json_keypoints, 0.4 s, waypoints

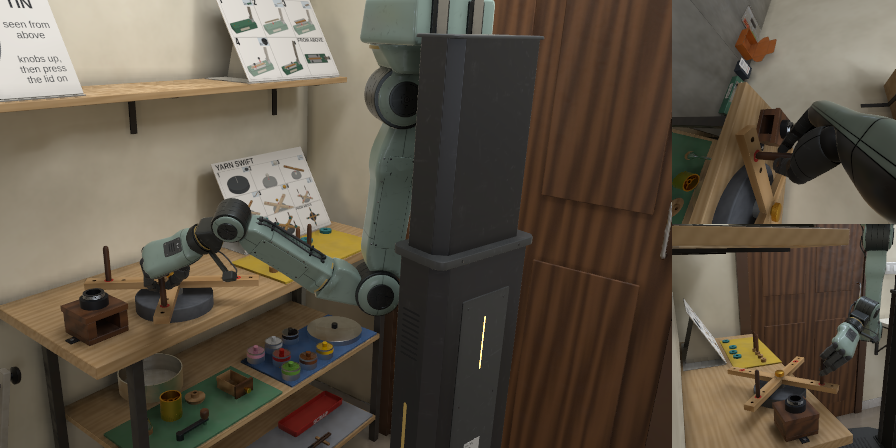R 406 375 948, 65 -16 -74, 27 96 2, 0, tips 19 43 148, 21 70 150, 8 53 77, -14 51 68. Base. Camera -822 855 1504, 75 -59 -30, -61 -79 2
{"arm": {"points": [327.6, 395.1, 1037.2, 403.2, 365.8, 948.2, 408.7, 385.0, 948.7], "thumb": [19.2, 43.0, 148.2], "index": [21.4, 69.7, 150.2], "middle": [8.5, 53.4, 76.6], "ring": [-13.7, 50.9, 67.9]}, "base": [0.0, 0.0, 0.000]}

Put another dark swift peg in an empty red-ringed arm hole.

{"arm": {"points": [326.9, 394.3, 1035.6, 402.5, 364.7, 946.6, 408.1, 384.6, 947.1], "thumb": [19.2, 41.9, 148.3], "index": [21.4, 70.8, 150.3], "middle": [8.5, 53.0, 77.0], "ring": [-13.7, 50.1, 67.9]}, "base": [-0.1, 0.0, 0.000]}
